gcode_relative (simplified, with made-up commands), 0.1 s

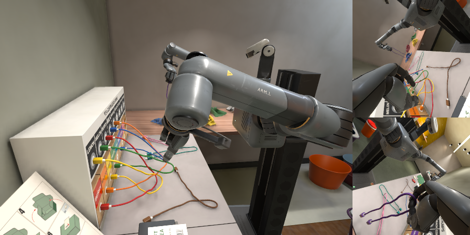R 499 -339 373, 25 22 -94, -43 90 10, 0, tips 16 39 107, 24 48 108, 6 45 65, -13 42 58. L 500 465 317, 38 -20 -91, 23 97 -12, 12, tips 16 -27 123, 25 -66 125, 6 -43 75, -13 -40 67. Base. Camera 499 900 567, -4 -94 -33, -100 4 1

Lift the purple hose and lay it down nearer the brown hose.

T1 G91 G1 X4.4 Y5.1 Z0.0 A0.0 B-0.1 C0.8 S0.0
T2 G91 G1 X-3.5 Y4.9 Z-0.6 A0.3 B0.3 C0.2 S11.8
M100 (base) -1.2 0.0 -0.4
